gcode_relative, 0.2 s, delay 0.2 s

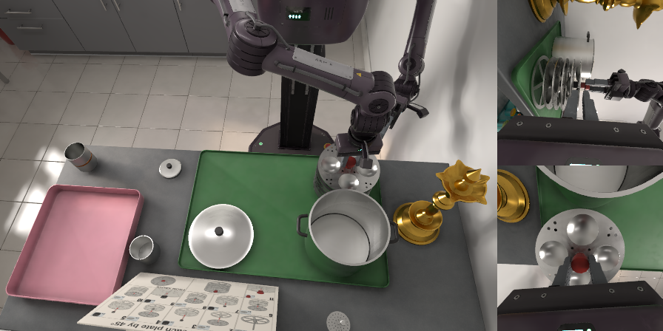R 413 143 162, 1 0 -100, 13 -99 0, 30. L 285 250 130, 90 -44 0, 0 0 100, 8. Base. Camera 890 -46 996, -47 -11 -88, -10 99 -7

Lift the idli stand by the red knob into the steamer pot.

T1 G91 G1 X0.0 Y0.0 Z0.0 A0.0 B0.0 C-23.5 S0.0
T2 G91 G1 X0.0 Y0.0 Z0.0 A0.0 B0.0 C0.0 S9.2
